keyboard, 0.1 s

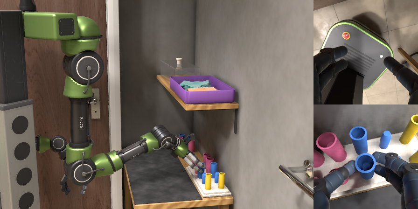R 187 665 1599, 74 67 -1, 0 -2 -100, 22, tips 0 -21 145, 12 18 146, -12 19 147. L -371 835 1704, 0 100 0, 98 0 -18, 56, tips 0 37 145, 12 -36 147, -12 -36 146. Base. Camera 1480, 0 24 97, 100 0 0

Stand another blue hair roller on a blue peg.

R> x1 thumb 0 -3 0 index 0 3 0 middle 0 3 0
